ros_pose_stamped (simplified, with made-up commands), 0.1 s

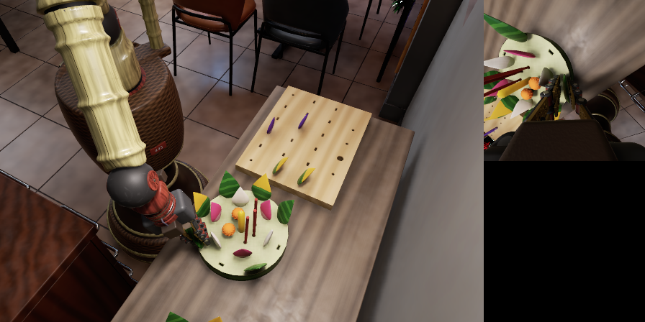R 600 -119 884, 12 27 -95, -40 -87 -30, 18. Base. Camera 935 -266 1640, -46 39 -80, 66 75 -1
pose: {position: {x: 0.6001, y: -0.1194, z: 0.8843}, orientation: {x: -0.966, y: 0.210, z: -0.031, w: 0.147}}
gripper: {position: 0.0177}
base: {forward: 0.0000, left: 0.0000, turn_left: 0.000}

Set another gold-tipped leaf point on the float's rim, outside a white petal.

pose: {position: {x: 0.5989, y: -0.1210, z: 0.8895}, orientation: {x: -0.966, y: 0.210, z: -0.032, w: 0.147}}
base: {forward: 0.0001, left: 0.0001, turn_left: 0.000}
